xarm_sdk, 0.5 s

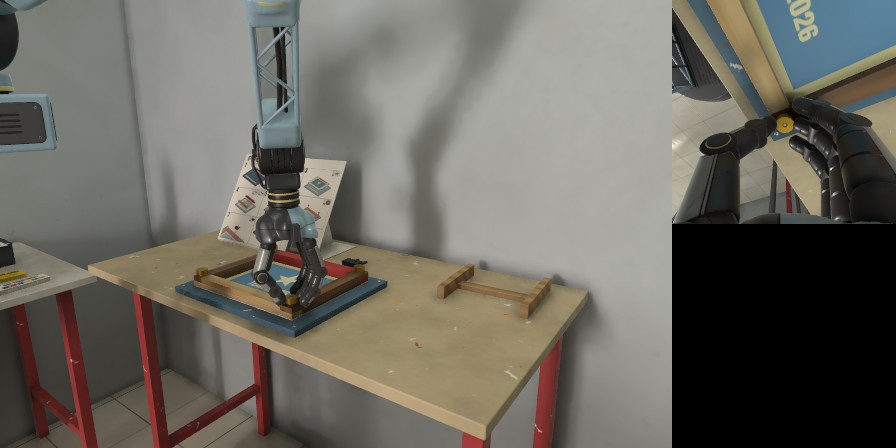R 534 -119 66, 1 -1 -100, 99 -11 1, 21, tips 0 -22 176, 30 19 178, 0 23 178, -30 19 178. Camera 169 -948 433, 48 84 -25, 86 -50 -2
arm.set_servo_cartesian([534.2, -119.3, 66.5, 179.2, 0.4, 83.9])
arm.set_gripper_position(119)
arm.move_thumb(0.0, -22.0, 175.9)
arm.move_index(30.3, 19.2, 177.6)
arm.move_middle(0.0, 22.6, 178.3)
arm.move_ring(-30.3, 19.1, 177.6)

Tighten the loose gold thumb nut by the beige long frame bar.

arm.set_servo_cartesian([535.3, -118.0, 66.3, 178.7, 0.5, 34.8])
arm.set_gripper_position(22)
arm.move_thumb(0.0, -9.8, 171.4)
arm.move_index(30.3, 14.6, 176.2)
arm.move_middle(0.0, 13.3, 176.1)
arm.move_ring(-30.3, 14.5, 176.2)
